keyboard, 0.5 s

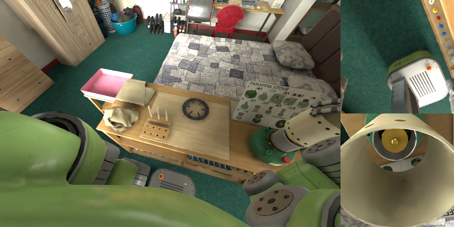R 648 382 217, 8 99 15, -87 -1 50, 126, tips 19 -78 143, 18 78 144, -18 79 143, -18 -80 143. L -497 733 117, 0 100 0, 70 0 71, 126, tips 18 74 147, 18 -74 147, -18 -74 147, -18 74 147. Base. Camera 783, 0 85 53, 100 0 0

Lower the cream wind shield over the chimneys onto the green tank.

R> d4 f12 s4 x3 thumb 0 12 1 index 0 -17 -2 middle 0 -18 -1 ring 0 17 -3
